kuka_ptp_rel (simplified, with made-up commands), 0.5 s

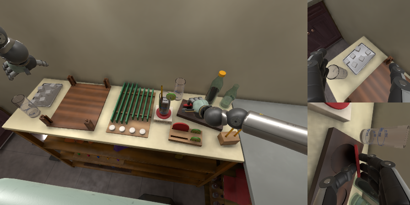R joints 57 46 -90 105 -15 -47 92, 629 -133 86, 72 18 -67, 65 18 74, 3, tips 0 -12 145, 23 8 147, 0 8 147, -23 8 147. L joints 114 73 -124 87 -60 -34 -129, 595 680 267, 40 59 -70, 72 -67 -15, 126, tips 0 76 145, 23 -74 147, 0 -74 147, -23 -74 147. Torso joints 863. Base. Head 8 52. Camera 129 12 722, 61 8 -79, 14 -99 0

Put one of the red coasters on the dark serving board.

R: GRIP(13.1)
R: SET_thumb({thumb_x 0.0, thumb_y -10.3, thumb_z 1.5})
R: SET_index({index_x 0.0, index_y 7.5, index_z 0.4})
R: SET_middle({middle_x 0.0, middle_y 7.5, middle_z 0.4})
R: SET_ring({ring_x 0.0, ring_y 7.6, ring_z 0.4})
